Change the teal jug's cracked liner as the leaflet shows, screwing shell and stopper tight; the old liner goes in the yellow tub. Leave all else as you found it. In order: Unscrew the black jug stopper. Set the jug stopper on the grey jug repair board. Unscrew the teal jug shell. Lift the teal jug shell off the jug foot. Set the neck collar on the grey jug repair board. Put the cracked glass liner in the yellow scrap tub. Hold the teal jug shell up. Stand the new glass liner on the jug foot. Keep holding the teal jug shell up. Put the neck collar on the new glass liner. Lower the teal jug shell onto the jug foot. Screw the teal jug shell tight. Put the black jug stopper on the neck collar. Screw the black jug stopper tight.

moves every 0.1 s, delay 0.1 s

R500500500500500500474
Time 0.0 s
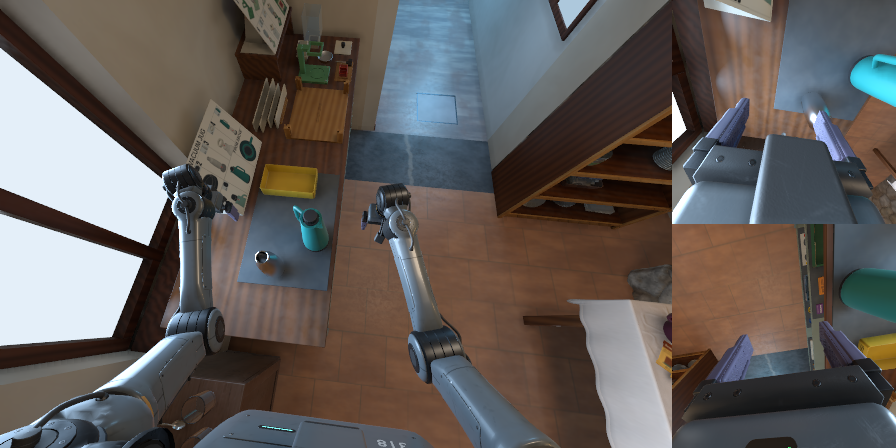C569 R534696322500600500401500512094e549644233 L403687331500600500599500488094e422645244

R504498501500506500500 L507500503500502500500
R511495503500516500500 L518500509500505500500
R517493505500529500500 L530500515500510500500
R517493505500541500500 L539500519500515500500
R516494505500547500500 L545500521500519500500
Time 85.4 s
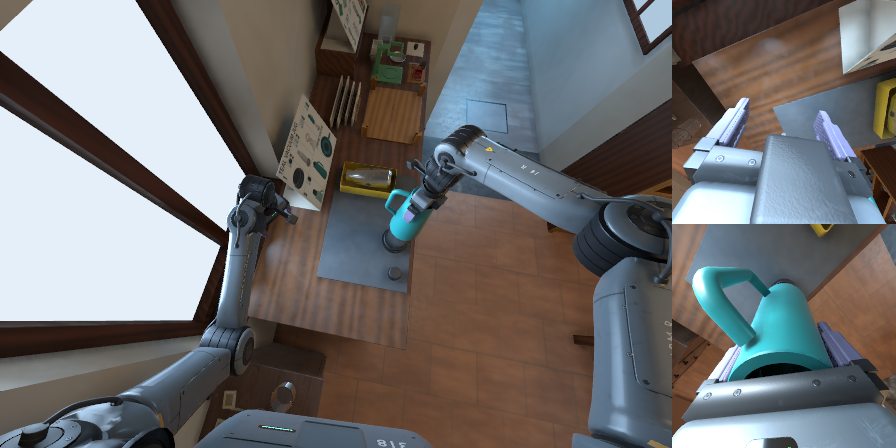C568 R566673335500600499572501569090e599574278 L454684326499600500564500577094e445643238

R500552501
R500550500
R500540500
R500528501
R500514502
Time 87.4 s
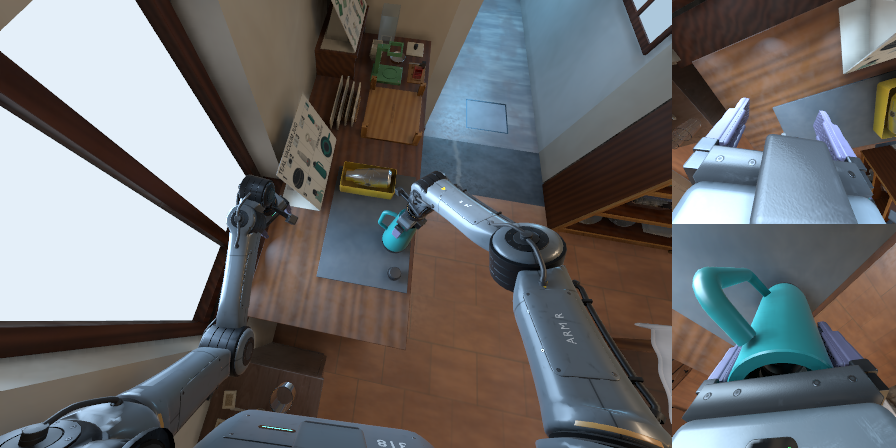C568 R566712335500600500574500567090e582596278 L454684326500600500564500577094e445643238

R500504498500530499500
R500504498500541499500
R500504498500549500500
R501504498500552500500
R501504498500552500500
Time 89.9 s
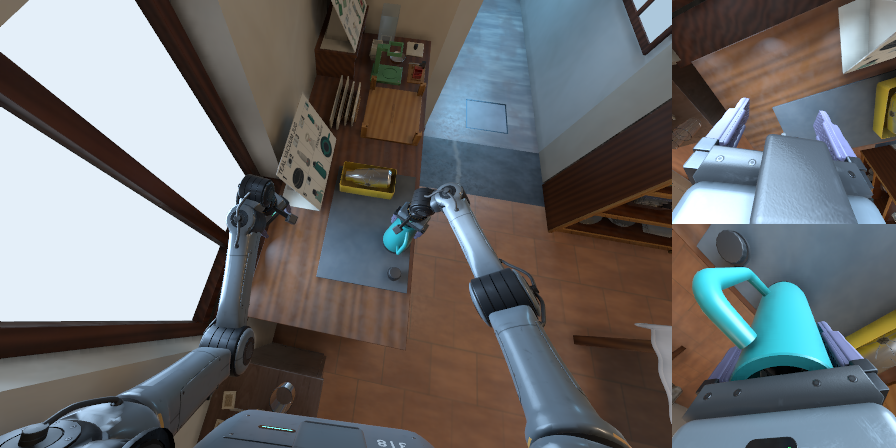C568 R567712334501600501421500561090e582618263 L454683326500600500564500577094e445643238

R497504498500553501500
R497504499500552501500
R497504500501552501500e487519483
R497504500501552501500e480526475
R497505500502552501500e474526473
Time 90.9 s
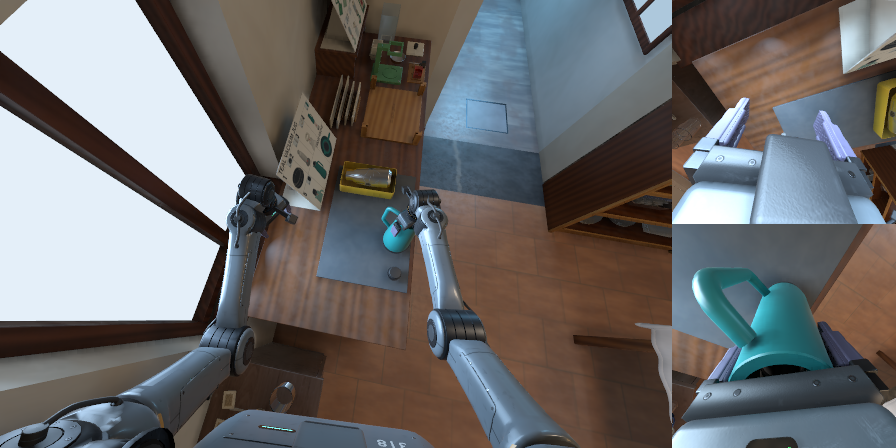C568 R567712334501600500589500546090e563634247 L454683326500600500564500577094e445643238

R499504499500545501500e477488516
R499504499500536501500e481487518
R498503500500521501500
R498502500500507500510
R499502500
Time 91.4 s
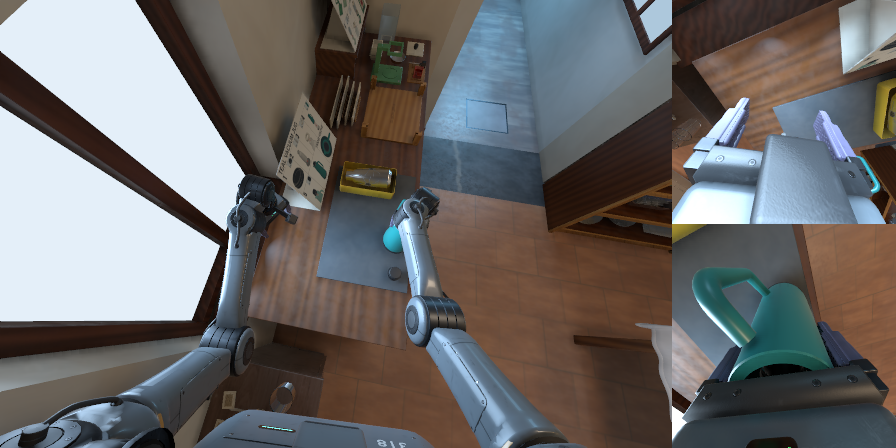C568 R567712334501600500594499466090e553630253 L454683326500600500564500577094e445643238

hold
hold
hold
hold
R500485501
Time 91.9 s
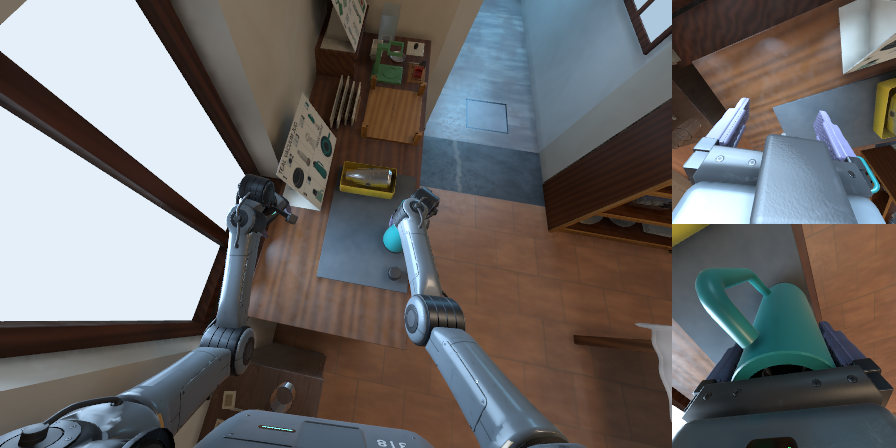C568 R567712334500600500594500465094e553630253 L454683326500600500564500577094e445643238

R500468501500499500500
R502457502500489500500
R502455500500476500500
R501462499499464500500
R499473499499454500500
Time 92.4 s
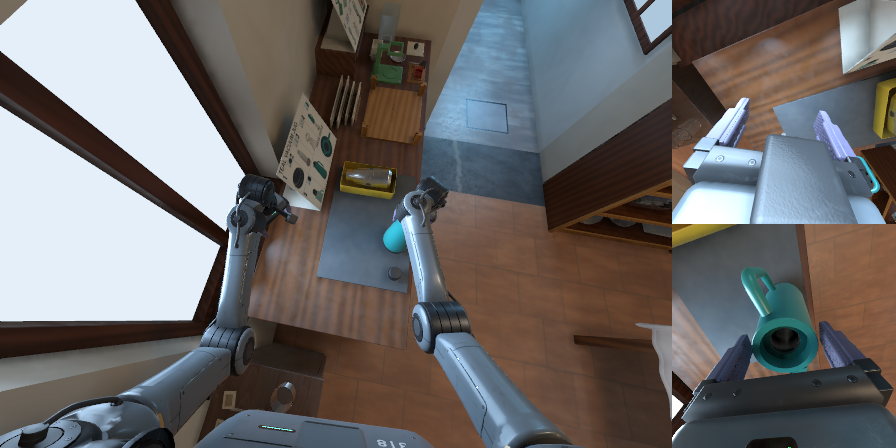C568 R567696335501600501598500482094e558632250 L454683326500600500564500577094e445643238

R499486499499448500500
R500496499499446500500
R501500500500447501500
R500500500500446501500
R500500500500446500500
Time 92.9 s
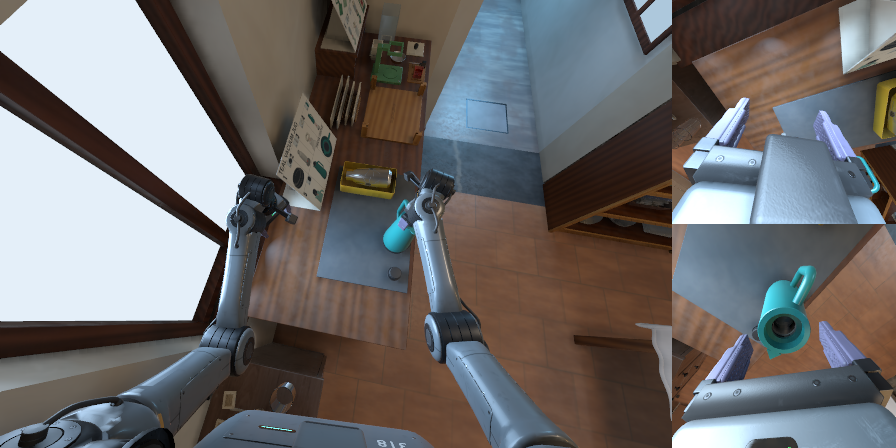C568 R567688335500600500570500572094e563635246 L454683326500600500564500577094e445643238

R500500500500447500500
R500500500500447500500
R500500500500447500500
R500500500500446500500
R500500500500446500500
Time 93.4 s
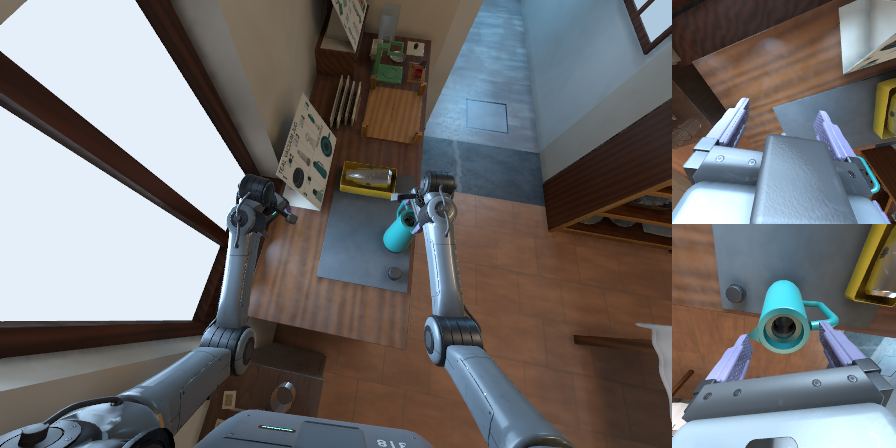C568 R567688334500600500473500596094e563636244 L454683326500600500564500577094e445643238

R500500500500446500500
R500500500499447500500
R500500500499447500500e502495509
R500500500500447500500
R500500501500446500500
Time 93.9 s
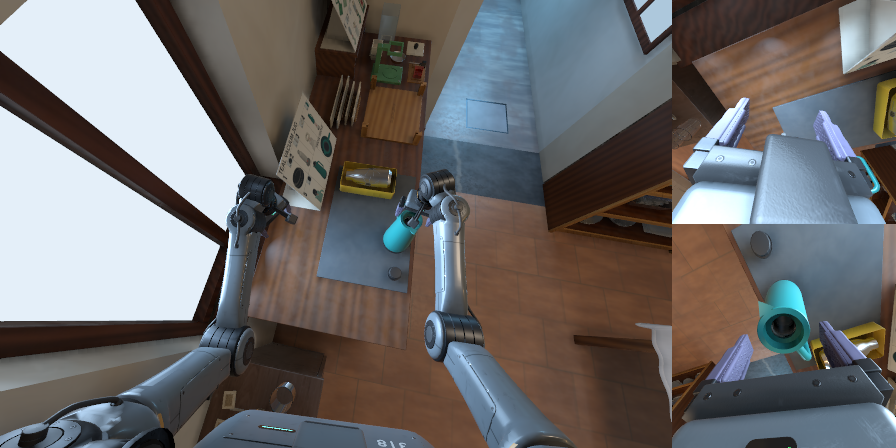C568 R567688334501600500406500535094e564635246 L454683326500600500564500577094e445643238

R500501500499446500500
R500500500499447500500
R500499500500447500500
R500500500500446500500
R501500500500446500500
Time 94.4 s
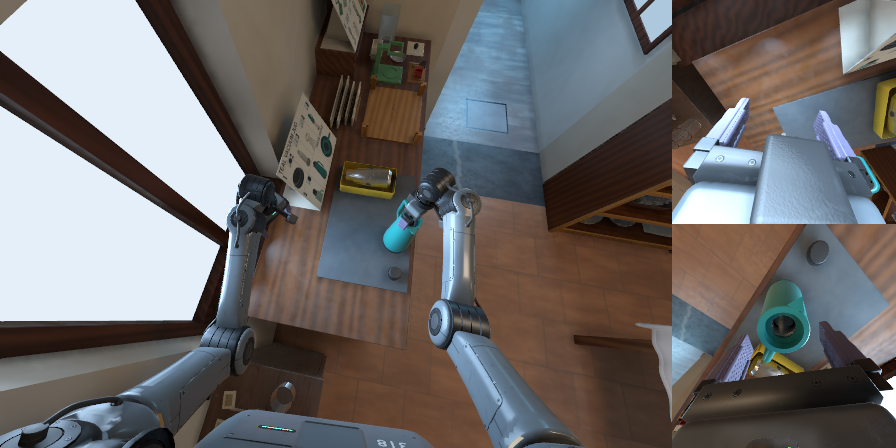C568 R567688334501600500430501429094e566632251 L454683326500600500564500577094e445643238

R500500500499447500500e505493508
R500500500499447500500e502496504
R499500500500446500500e501499502
R500500500500446500500e500500500
R500500500500447500500e499501499
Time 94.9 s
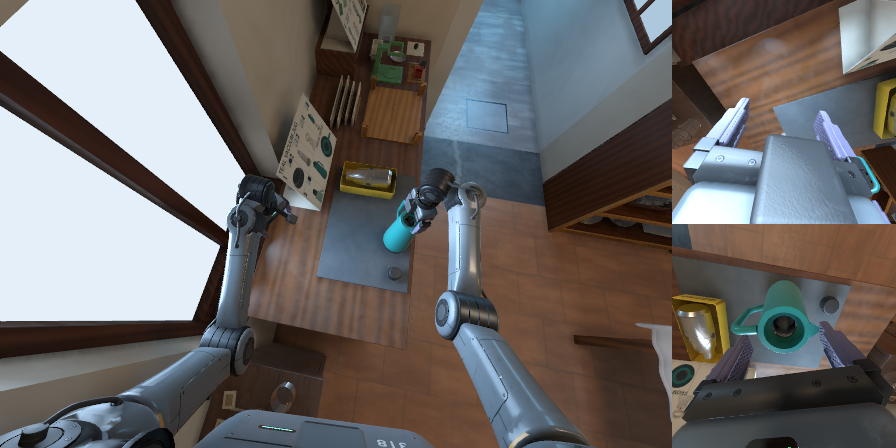C568 R567688334500600500516500401094e568629255 L453683326499600500564500577094e445643238

R500502500500450500500e501501499
R500514500500465500500
R500527501500482500500e520498498
R501535500500492500500
R500539499500496500500
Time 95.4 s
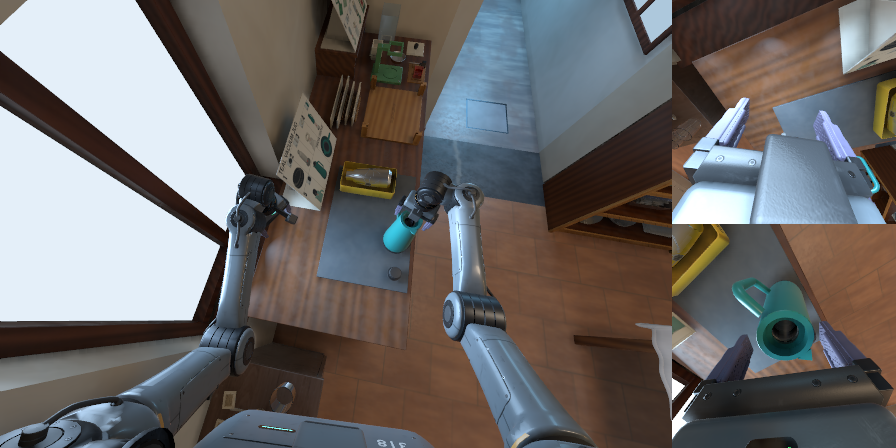C568 R567692335500600500584500446094e573628255 L454683326500600500564500577094e445643238

R500534500
R500527500
R500520500
R501514499
R500507500
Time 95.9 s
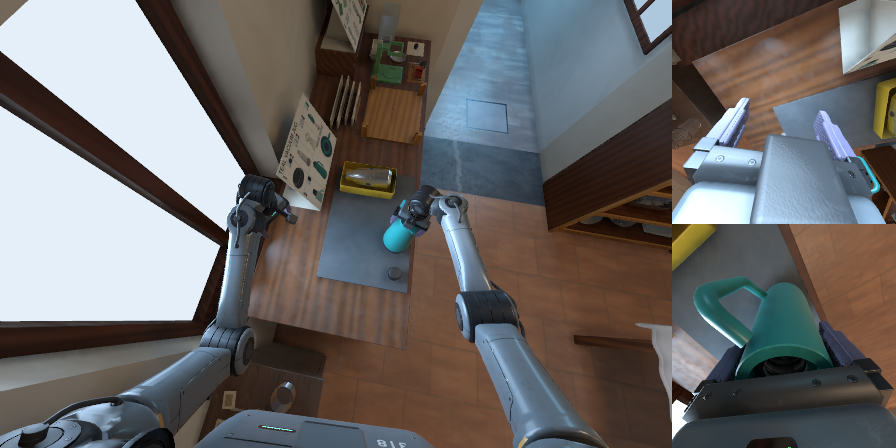C568 R567711334500600500587500451094e577626256 L454683326499600500564500577094e445643238

hold
hold
R500505498500502500460
R499507496500506500460
R499507496500518500460
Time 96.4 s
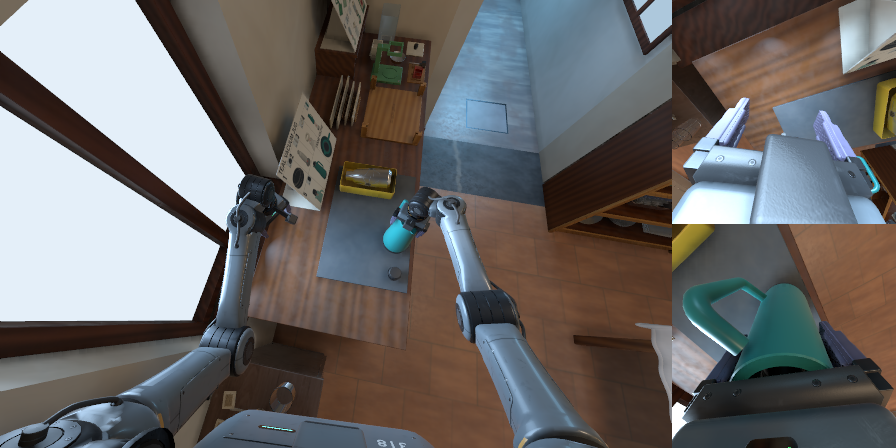C568 R567713334500600500586500449093e578626256 L454683326500600500564500577094e445643238

R499508496500530500460
R499508496500541500490
R499508497500549500490
R499508497500552500490e485513486
R499508497500553500500e484511487
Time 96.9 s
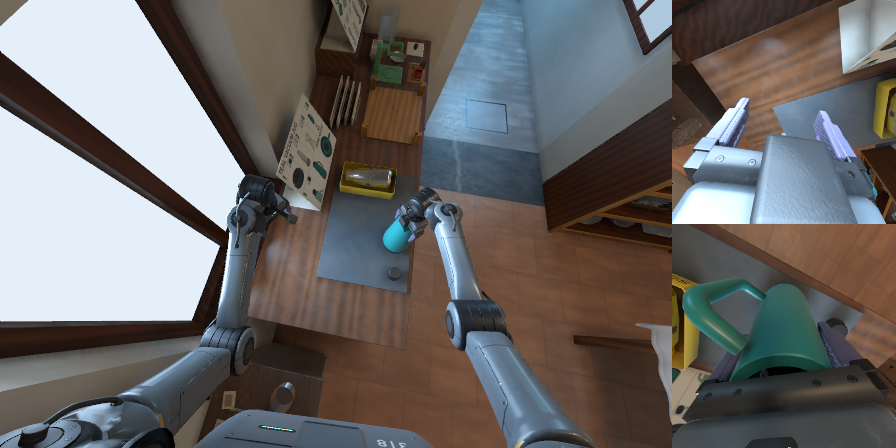C568 R567713334501600500533500406090e574630252 L454683326500600500564500577094e445643238

R499508497500553500500
R499508497501553501500
R499507497501553501500
R499507497501553500500
R499507497501553500500
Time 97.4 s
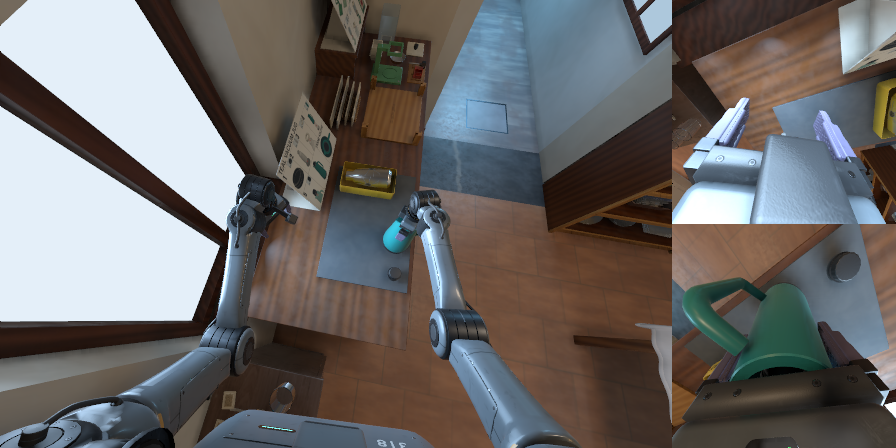C568 R567713334500600500446500416090e566634247 L454683326500600500564500577094e445643238

R499508497501553500500
R499508497500553500500
R499509497500553500500
R499509497500553500500
R499510496500553500500
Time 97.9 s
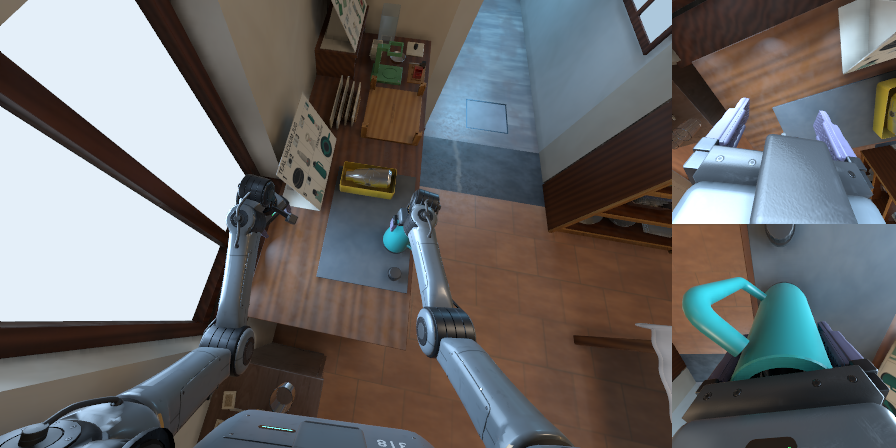C568 R567713334500600500401500511090e559634248 L454683326500600500564500577094e445643238

R499510496500553500500
R499511496500553500500
R499511495500553501500
R499512495500553501500
R499512495500553501500
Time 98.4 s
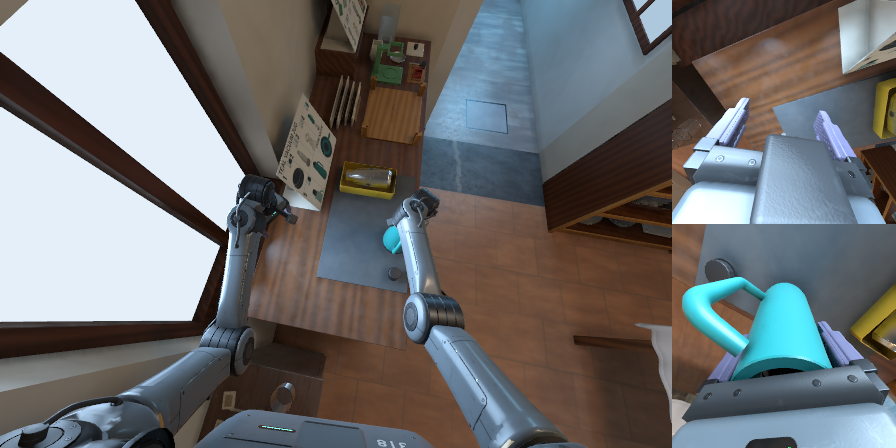C568 R567713334501600500456500590090e552629254 L454683327500600500564500577094e445643238

R499513494501552500500
R499513494501549500500
R499513494501544500500
R499514493501538500500
R499514493501534500500
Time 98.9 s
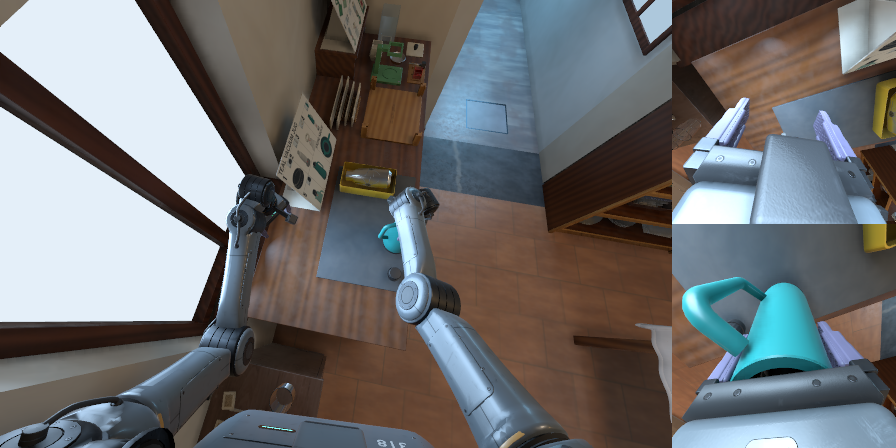C568 R567713334500600500543500590090e547622262 L454683327500600500564500577094e445643238

R499514493501530500500
R499514493500527500500
R499514493500526500500
R499514493500526500500
R499514493500524500500
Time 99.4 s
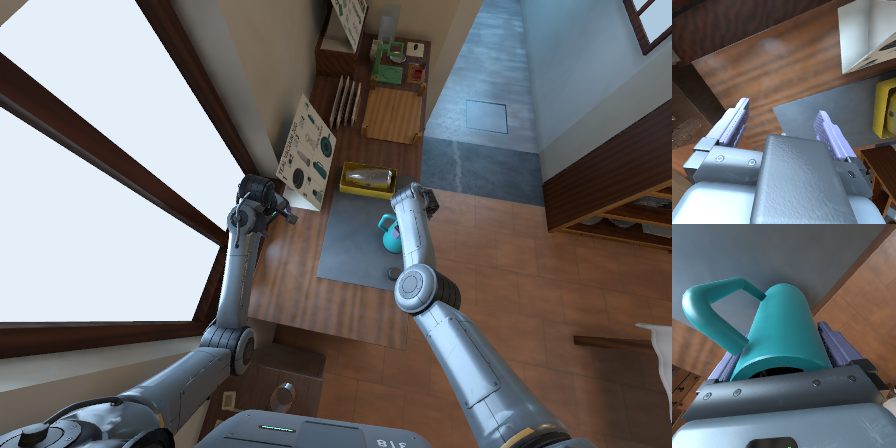C568 R567713334500600500582500557090e546618265 L454683327500600500564500577094e445643238

R499514493500522500500
R499514493500520500500
R499514492500518500500
R499514492500513500500
R498514492
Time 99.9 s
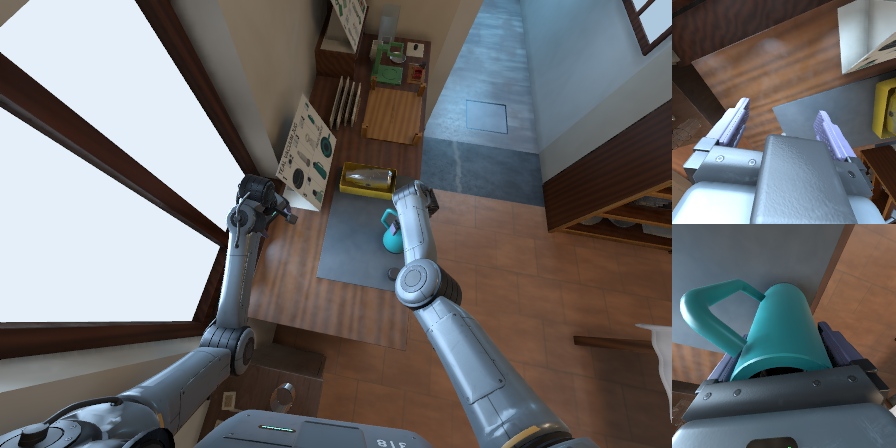C568 R568713334500600500596500529090e546616267 L454683327500600500564500577094e445643238

hold
hold
R499508496500502500500
R500503499500500500510
R500501500
hold
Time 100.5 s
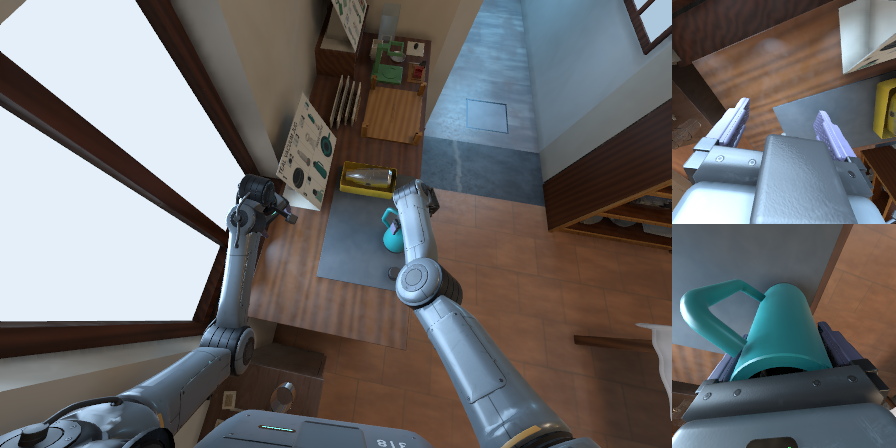C568 R568713335500600500596500529090e547615267 L454683326500600500564500577094e445643238

hold
hold
hold
hold
R500487500
R500472500
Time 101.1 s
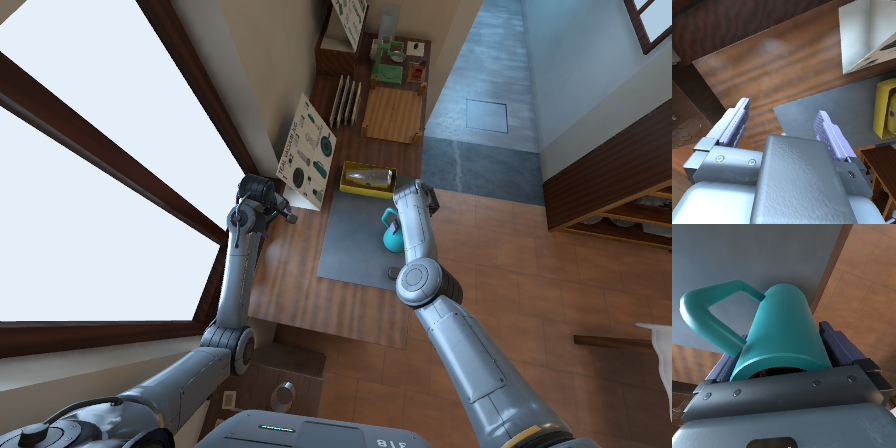C568 R568713334500600500596500529094e547615267 L454683326500600500564500577094e445643238

R499461501e487500496
R500459500e494503496
R499469500e500502498
R500482500e503501499
R504485503501500500500e512508496
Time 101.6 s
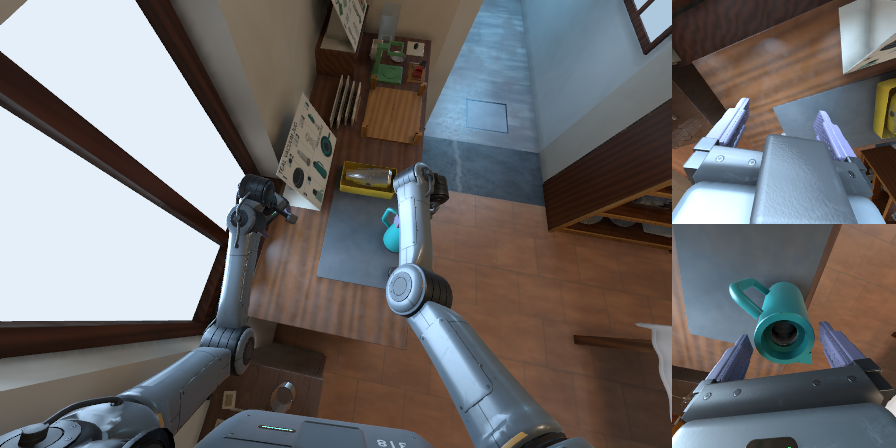C568 R568695335500600501596500528094e542616265 L454683326500600500564500577094e445643238

R503486502e524518490
R498493497499500500500e522516490
R496500496e511507495
hold
hold
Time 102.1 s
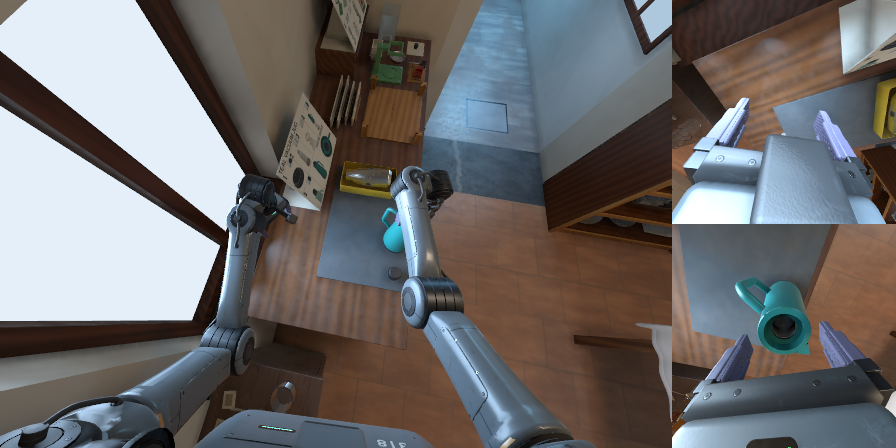C568 R567690335500600501596499528094e550622262 L454683326500600500564500577094e445643238

R501499500500499500474
R500493500500495500500e518509493
R498487499500491500500e531514488
R497487495499488500500e532512488
R491487492500475501500e533517480
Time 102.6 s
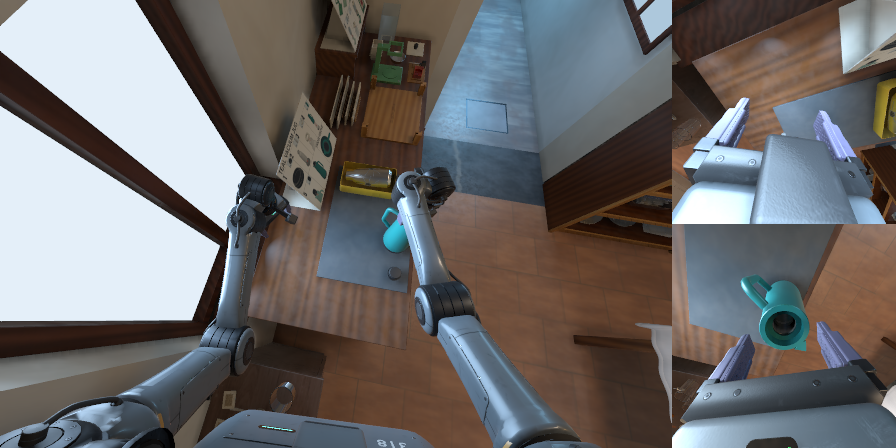C568 R567687335501600501594499535088e557625259 L454683326500600500564500577094e445643238

R486489485500459501500e529524468
R484496478499451500500e517524462
R485502477500449500500
R487509478500449501500
R491514478499449501500
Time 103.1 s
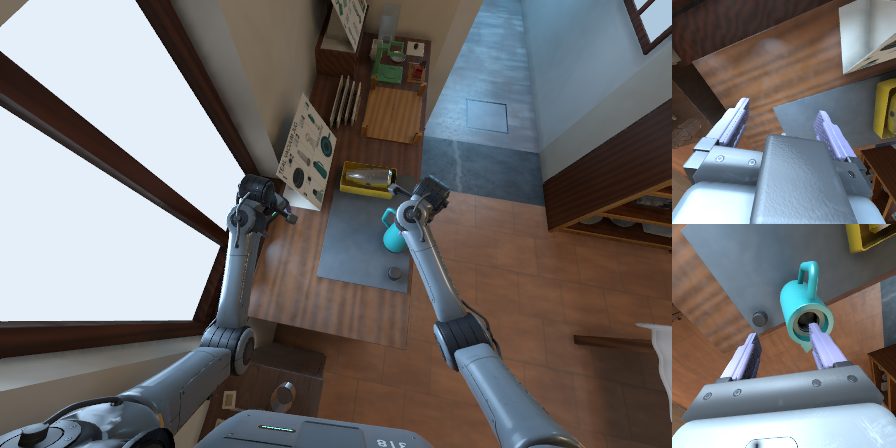C568 R561683326501600500545499590068e569636244 L454683326500600500564500577094e445643238

R493517479500449500500
R496518480500449500500
R497520480500449500500
R499521482500449500500
R501522483500450500500
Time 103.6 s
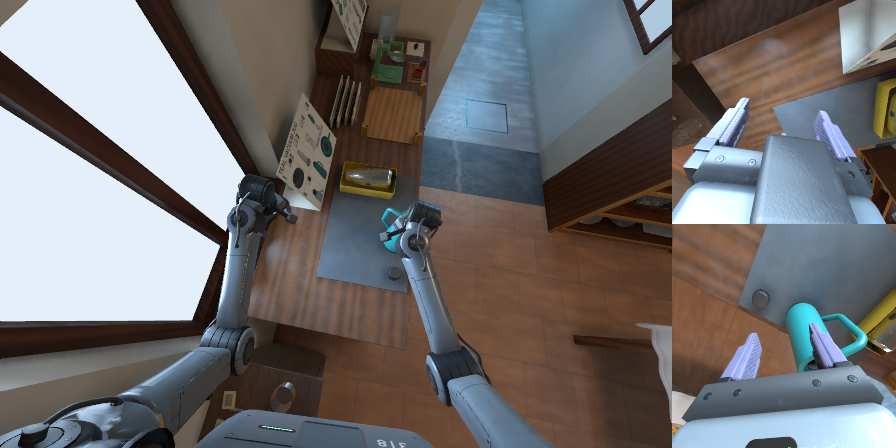C568 R557693313500600500441500581068e565643227 L454683326500600500564500577094e445643238

R502523484500451500500
R502528483500461500500
R504532482500474500500
R506539482500487500500
R507546482500496500500
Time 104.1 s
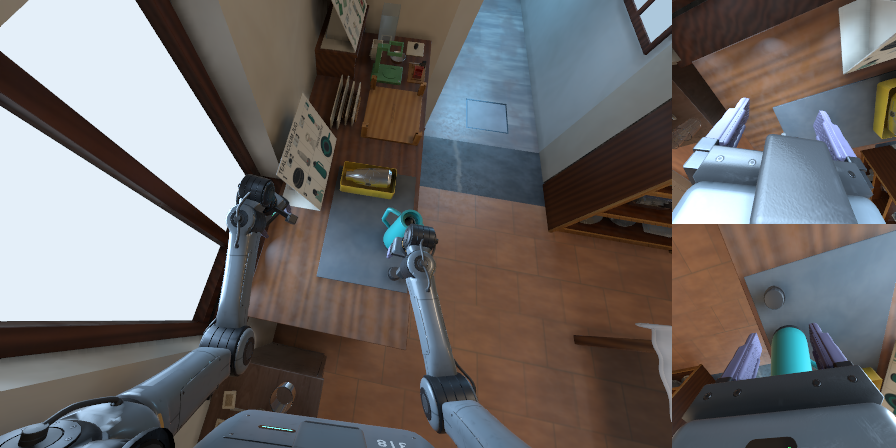C568 R559709304500600500402500522068e561646215 L454683326500600500564500577094e445643238

R507550485
R507550489
R504541493
R502530497
R501517500
